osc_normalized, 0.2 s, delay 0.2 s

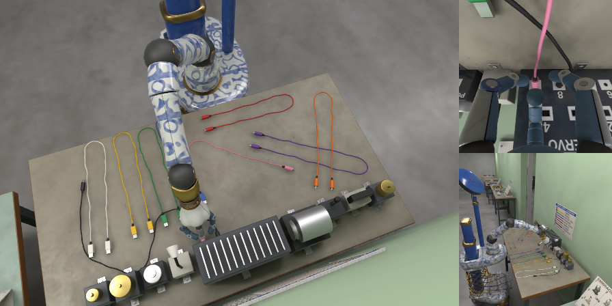R 686 -191 52, 55 1 -84, 41 87 28, 33, tips 0 -20 142, 28 17 147, 18 -10 95. Base. Camera 858 -187 1086, -37 15 -92, 33 94 2

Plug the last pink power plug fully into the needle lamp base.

[-0.160, -0.002, 0.130, 0.000, 0.000, 0.000, 0.52, 0.000, 0.000, 0.000, 0.000, 0.000, 0.000, 0.000, 0.000, 0.000, 0.000, 0.000, 0.000]
